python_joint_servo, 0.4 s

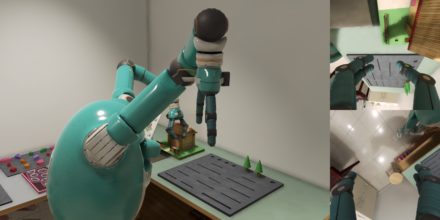R joints 143 16 84 86 49 115 3, 307 -437 525, 0 0 -100, 0 100 0, 126, tips 0 -75 146, 12 74 147, -12 74 147. L joints 57 122 -83 99 -36 56 3, 294 542 136, 16 -36 -92, 84 54 -6, 50, tips 0 34 146, 12 -33 147, -12 -33 147. Torso joints 473. Base. Camera 200 -1184 789, 1 96 -28, 100 -1 0
right.servo_j([2.496, 0.279, 1.465, 1.498, 0.848, 2.007, 0.060])
right.gripper.move(0.126)
right.move_thumb(0.000, -0.075, 0.146)
right.move_index(0.012, 0.074, 0.147)
right.move_middle(-0.012, 0.074, 0.147)
left.servo_j([0.998, 2.122, -1.448, 1.736, -0.633, 0.971, 0.047])
left.gripper.move(0.050)
left.move_thumb(0.000, 0.034, 0.146)
left.move_index(0.012, -0.033, 0.147)
left.move_middle(-0.012, -0.033, 0.147)
torso.move(0.473)
base.move(0.000, 0.000, 0.000)

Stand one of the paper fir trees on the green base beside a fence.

left.servo_j([1.046, 1.870, -1.232, 1.661, -0.884, 1.038, 0.374])
left.move_middle(-0.012, -0.034, 0.147)
